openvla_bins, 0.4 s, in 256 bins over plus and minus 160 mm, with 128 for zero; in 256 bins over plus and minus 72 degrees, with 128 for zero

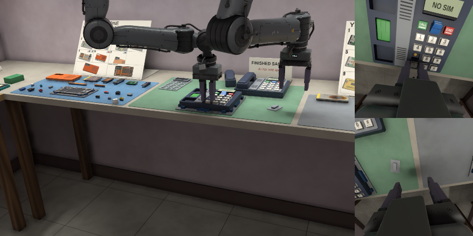R 396 -111 1264, 6 92 38, 91 11 -40, 71. L 112 -76 1360, 6 92 39, 91 11 -40, 23. Base. Camera 494, -6 -93 -38

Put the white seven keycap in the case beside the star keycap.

128 128 128 128 128 128 193 87 116 139 128 136 132 71 128 128 128
